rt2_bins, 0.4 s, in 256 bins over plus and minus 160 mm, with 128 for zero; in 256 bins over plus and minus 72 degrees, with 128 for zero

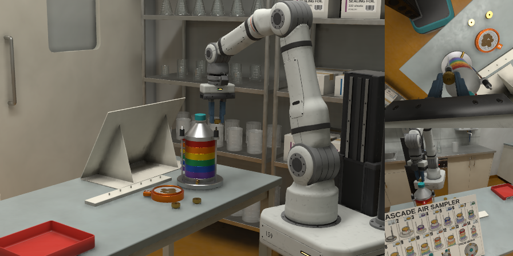R 75 -466 241, 1 0 -100, 97 -23 1, 24. Base. Camera 1144 1181 621, -50 -84 -20, -86 51 0

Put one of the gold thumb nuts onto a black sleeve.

0 127 125 125 128 128 129 218 128 128 128
